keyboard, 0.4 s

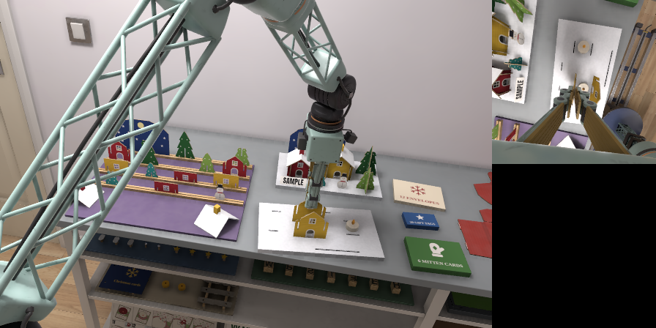R 224 756 930, 0 100 0, -4 0 -100, 6. Camera 857, 3 57 82, 100 -5 0

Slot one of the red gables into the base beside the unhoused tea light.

> r21 z11
